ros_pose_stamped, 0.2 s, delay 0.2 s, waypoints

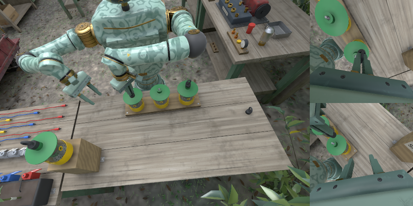R 432 -201 1059, 23 41 -88, 87 -50 0, 46. L 407 -39 1032, 0 1 -100, 72 -70 0, 7. Base. Camera 814 117 1581, -51 -7 -86, 8 99 -12
right_pose: {position: {x: 0.4320, y: -0.2009, z: 1.0587}, orientation: {x: -0.840, y: -0.485, z: -0.208, w: 0.123}}
right_gripper: {position: 0.0457}
left_pose: {position: {x: 0.4071, y: -0.0389, z: 1.0323}, orientation: {x: -0.921, y: -0.389, z: -0.001, w: 0.003}}
left_gripper: {position: 0.0066}
base: {forward: 0.0000, left: 0.0000, turn_left: 0.000}

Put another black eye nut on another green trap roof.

right_pose: {position: {x: 0.4317, y: -0.2010, z: 1.0580}, orientation: {x: -0.840, y: -0.485, z: -0.209, w: 0.124}}
left_pose: {position: {x: 0.3882, y: -0.0734, z: 1.0303}, orientation: {x: -0.907, y: -0.422, z: 0.000, w: 0.001}}
left_gripper: {position: 0.0060}
base: {forward: -0.0001, left: -0.0002, turn_left: 0.000}
